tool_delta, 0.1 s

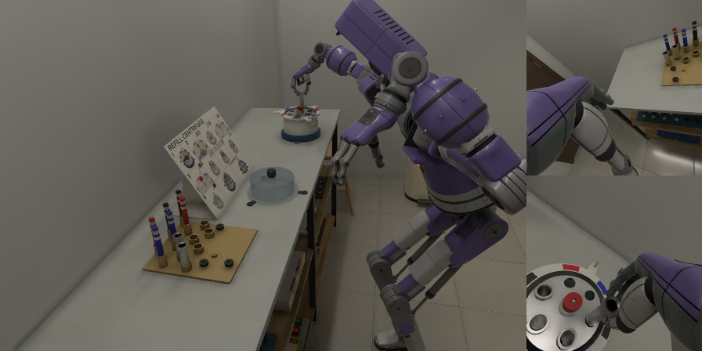R 148 529 1910, 0 100 0, -96 0 28, 22, tips 15 27 124, 24 65 125, 5 65 125, -10 43 56. L 176 391 770, 0 100 0, 92 0 40, 96, tips 15 12 123, 21 -106 124, 4 -106 125, -13 -107 122. Base. Camera 731, -3 45 89, 100 7 0

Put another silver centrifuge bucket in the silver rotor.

R500500505500500500486t502522493i498489497m500490496r500500500 B500500500
